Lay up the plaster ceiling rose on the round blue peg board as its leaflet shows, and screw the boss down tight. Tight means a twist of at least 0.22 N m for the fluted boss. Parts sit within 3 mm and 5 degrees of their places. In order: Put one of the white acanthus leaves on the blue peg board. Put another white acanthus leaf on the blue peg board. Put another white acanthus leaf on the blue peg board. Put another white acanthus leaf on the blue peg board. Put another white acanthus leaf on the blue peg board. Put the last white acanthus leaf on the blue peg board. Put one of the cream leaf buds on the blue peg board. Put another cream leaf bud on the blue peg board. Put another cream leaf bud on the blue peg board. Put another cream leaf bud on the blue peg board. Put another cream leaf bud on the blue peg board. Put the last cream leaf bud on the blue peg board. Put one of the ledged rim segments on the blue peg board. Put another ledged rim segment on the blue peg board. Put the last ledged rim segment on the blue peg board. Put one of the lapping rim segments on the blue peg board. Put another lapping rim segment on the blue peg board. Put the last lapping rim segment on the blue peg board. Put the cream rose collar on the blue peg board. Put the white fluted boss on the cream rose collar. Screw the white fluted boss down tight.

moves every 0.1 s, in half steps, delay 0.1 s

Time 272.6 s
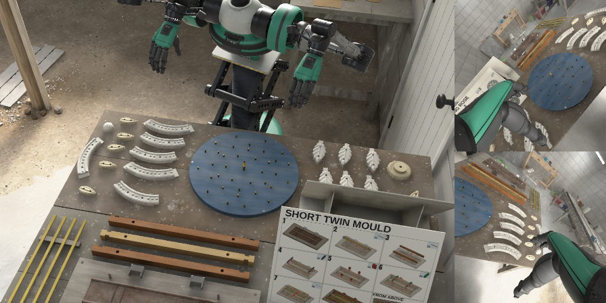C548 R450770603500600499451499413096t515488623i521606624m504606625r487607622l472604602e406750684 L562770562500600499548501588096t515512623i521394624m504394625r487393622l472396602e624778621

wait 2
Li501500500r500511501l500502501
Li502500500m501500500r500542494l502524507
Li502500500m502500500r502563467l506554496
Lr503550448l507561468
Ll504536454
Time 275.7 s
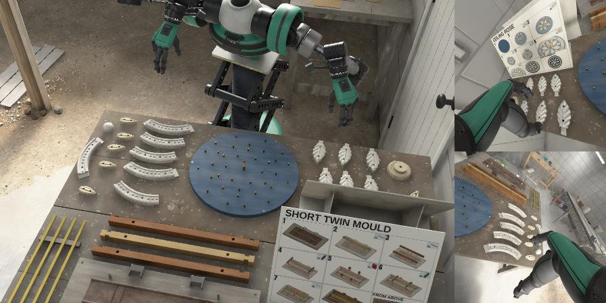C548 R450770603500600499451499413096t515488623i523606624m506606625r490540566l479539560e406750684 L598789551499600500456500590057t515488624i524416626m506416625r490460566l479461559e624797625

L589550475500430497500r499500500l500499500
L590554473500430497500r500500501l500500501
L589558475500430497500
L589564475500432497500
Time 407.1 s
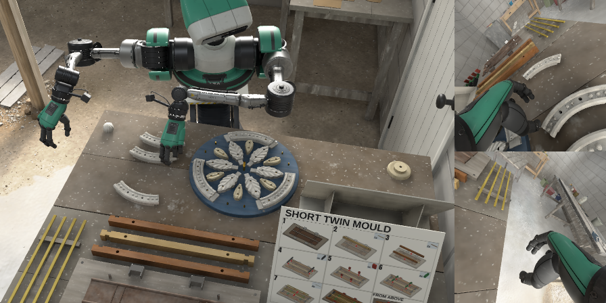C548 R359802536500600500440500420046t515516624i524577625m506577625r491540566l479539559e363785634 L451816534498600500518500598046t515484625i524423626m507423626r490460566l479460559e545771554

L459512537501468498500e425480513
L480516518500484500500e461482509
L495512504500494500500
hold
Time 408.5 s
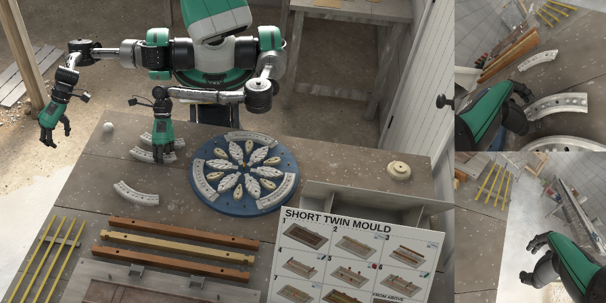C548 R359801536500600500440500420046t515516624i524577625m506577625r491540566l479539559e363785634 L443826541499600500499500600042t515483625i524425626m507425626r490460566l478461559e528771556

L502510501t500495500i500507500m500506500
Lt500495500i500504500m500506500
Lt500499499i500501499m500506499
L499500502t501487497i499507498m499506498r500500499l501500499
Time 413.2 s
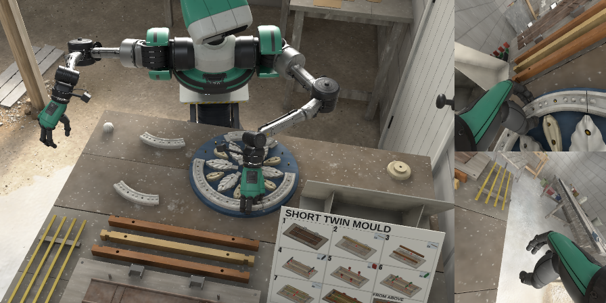C548 R360801536500600500440500420046t515516624i524577625m506577625r491540566l479539559e363785634 L517823485496600499502502600029t514476624i523432626m505432625r490458556l478458551e585777566

Lt500501500i500501500m500501500
Li500499500m500499500
L499498502t500501500i500498500m500499500
L499494502t500501500i500498500m500498500
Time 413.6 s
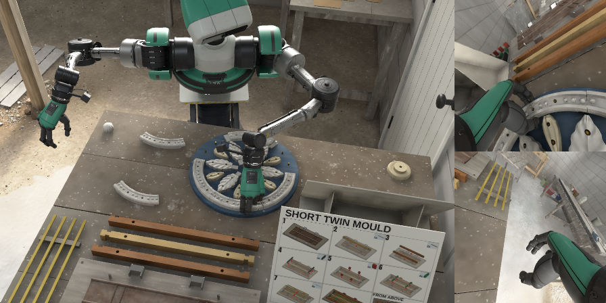C548 R359801536500600500440500420046t515516624i524577625m506577625r491540566l479539559e363785634 L517824485496600499502501600033t513479624i523430626m505430626r490458556l478458551e585777566

L500488500t501502500i500498500m500498500
L499476502t501504500i500495500m500494499r500500503l500501503
L494468505t501503500i500496500m500496500r500501504
L472468529m501497500r500502507l501502506e498480499
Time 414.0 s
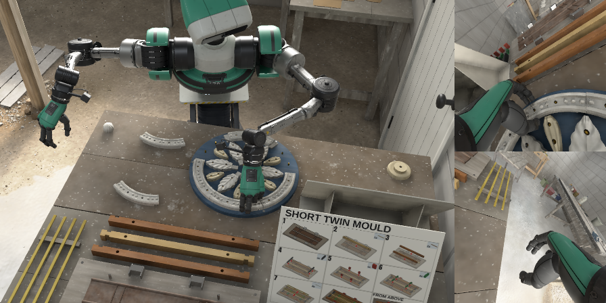C548 R359801536500600500440500420046t515516624i524577625m506577625r491540566l479539559e363785634 L516821486496600499502501600040t514481624i523426626m506426625r490458557l478459552e585776566

L449476555t501502500i501498500m501498500l501501503e493480495
L432486575m501498500r500500504l500500503e490488493
L426492580501500498500m500498500r500500502l500500502e481490489
L424496583t500501500r500500502e472490485
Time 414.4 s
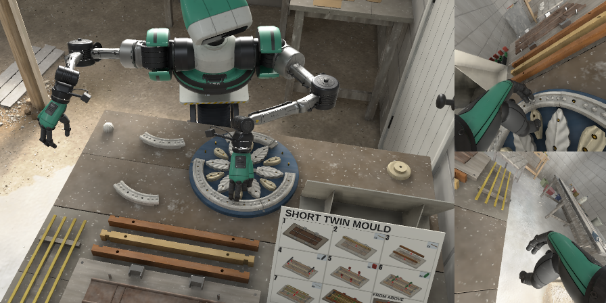C548 R359801536500600500440500420046t515516624i524577625m506577625r491540566l479539559e363785634 L506816497496600498502502600045t515483624i524423626m507423626r490459564l478460557e584773565

L422498582e462490481
L422500582501500498500r500500502l501500501e459492478
L423500580e453494476
L423500580e446492476
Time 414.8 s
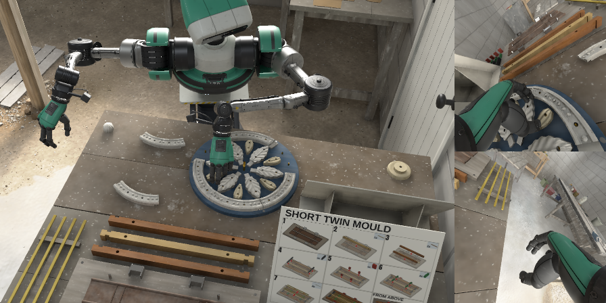C548 R359801536500600500440500420046t515516624i524577625m506577625r491540566l479539559e363785634 L491816514497600498501502600046t515484624i524423626m506422626r490460566l478460559e577771562

L424498583501500498500l500501501
L424498583
L424498583
L422500582503500500500e417492482
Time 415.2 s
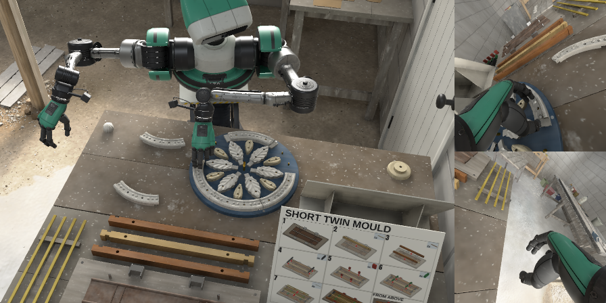C548 R359801536500600500440500420046t515516624i524577625m506577625r491540566l479539559e363785634 L474816532497600499501501600046t515484624i524423626m506422626r490460566l478461560e561770556

L422500582e412490486
L422500582501500498500
L425500582e405484499
L431502573501500498500e413458509
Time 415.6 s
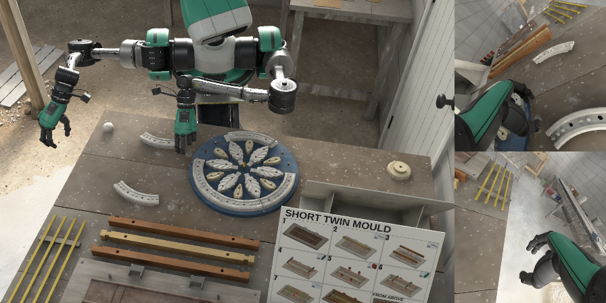C548 R359802536500600500440500420046t515516624i524577625m506577625r491540566l479539559e363785634 L460816547498600499501501600046t515484624i524423626m506422626r490460566l478461560e548769554

L443508563e424444517
L464514541e449468513
L483516520e477492505
L495512504
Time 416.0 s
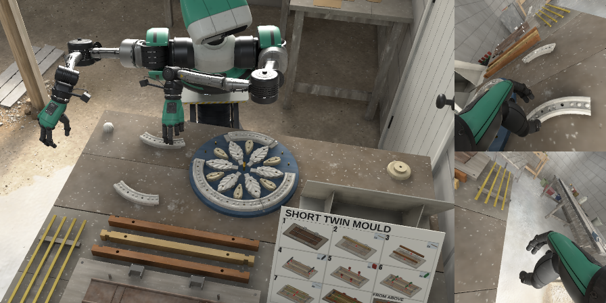C548 R359802536500600500440500420046t515516624i524577625m506577625r491540566l479539559e363785634 L450818558499600500501500600046t515484624i524423626m506422626r490460566l478461560e532761557

L499506502500500500500
L499502502
hold
hold
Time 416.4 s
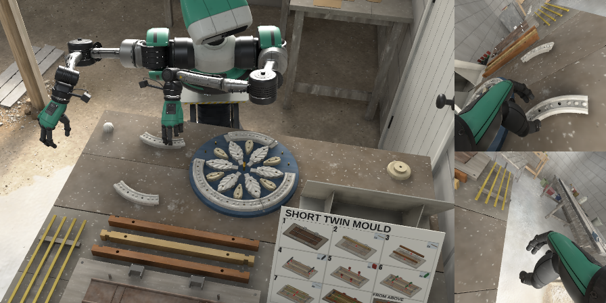C548 R359801536500600500440500420046t515516624i524577625m506577625r491540566l479539559e363785634 L450820559499600500501500600046t515484624i524423626m506422626r490460566l478461560e531761557

hold
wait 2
L503510500
L503520500
L503530500
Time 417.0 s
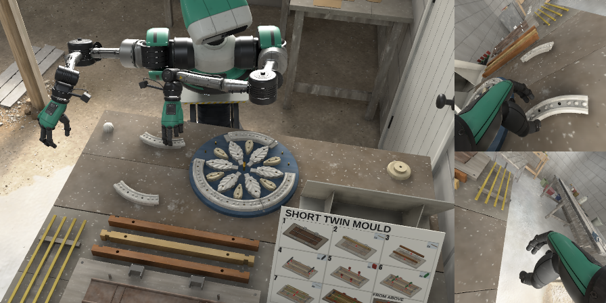C548 R359801536500600500440500420046t515516624i524577625m506577625r491540566l479539559e363785634 L450821559499600500501500600046t515484624i524423626m506422626r490460566l478461560e531761557

L500532500t500497500i500504500m500503500e499528494
L500528500t500495500i500507500m500505500e499536494
L499520502m500505500e502534494
L499510502t500496500i500507500m500505500
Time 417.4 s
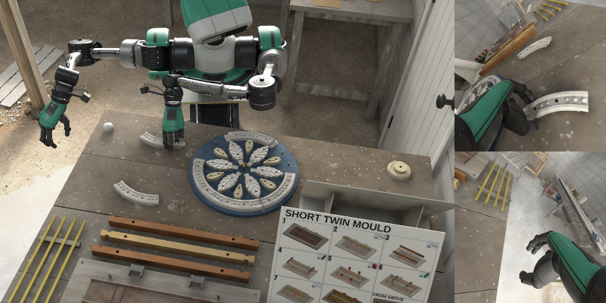C548 R359801536500600500440500420046t515516624i524577625m506577625r491540566l479539559e363785634 L450827558499600500501500600037t515480624i524429626m506427626r490460566l478461560e531768556

Lt500496500i500502500m500506500
Lt500496500i500501499m500506500
Lt500501500m500506500
Lt500493499i499507499m500503499r500500499l501500499
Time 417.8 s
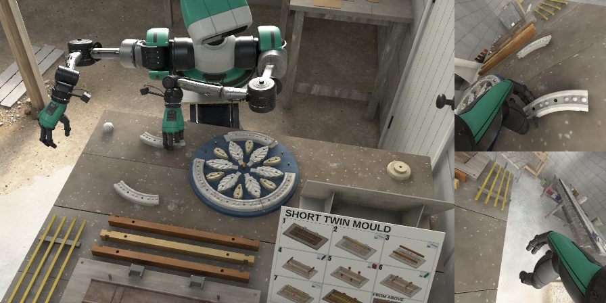C548 R359801536500600500440500420046t515516624i524577625m506577625r491540566l479539559e363785634 L450828559499600500501500600033t515479625i524430626m506431626r490460566l478461560e531769556

R512502494 Lt502480495i498513497m500508496r500500497l501499498
R532504483 Lt503467489i498517495m499513493l501500497
R555506468 L500488500500502500500t503465487i498518494m499515493r500500497l501500497
R576508456 L501468498i498519495r500500497l501500497
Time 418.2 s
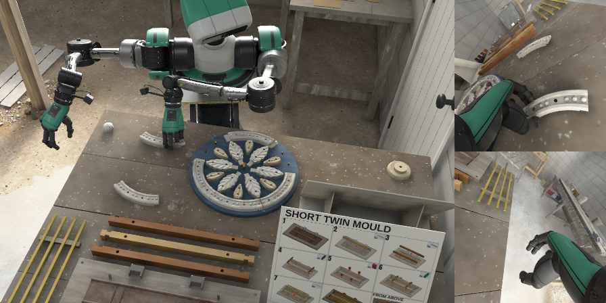C548 R363802534500600500440500420046t515516624i524577625m506577625r491540566l479539559e362784633 L450828559499600500501500600029t515477624i524432625m506433625r490460564l479461557e531769556

R590510449 L508450496500512500500t503466488i498519494r500500497
R597510446498498499500 L519438494500532500500r500500497l500500498
R599508443 L529444491500550503500i497519494r500500497l500500498
R599510443 L534462487502562504500
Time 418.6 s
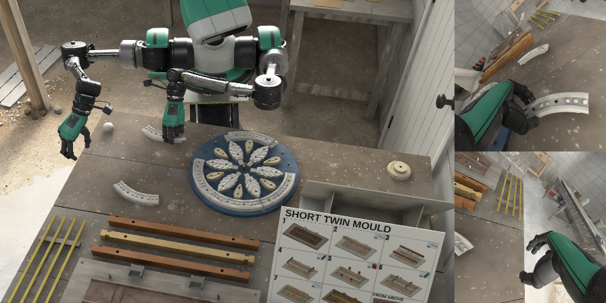C548 R381804523500600500441500419046t515516624i524577625m506577625r491540566l479539559e361779620 L452817558499600500516500599029t514477624i525433626m506433625r490460560l479461554e535765556

R598512442 L538484485503566502500r500499497l500499498e608506503
R597516444 L538496485502568501500e606514509
R597520444e531470409 L536498487502568501500e600522515
R595526445 L536498487500570503500e594530520
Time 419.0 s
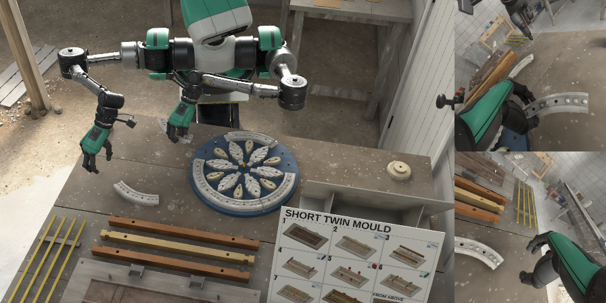C548 R401807511500600500441500419046t515516624i524577625m506577625r491540566l479539559e364773602 L459814555498600501558500582029t514477624i524433626m506433625r490459557l479460552e556766556

R585534450497498500500 L538498485502570504500t505466488r500499499l500499499e586528524
R569548461 L539500486503568502500
R545550475 L538500485503568502500
R521540488 L535498486502568501500m500515495r500499499l500499500
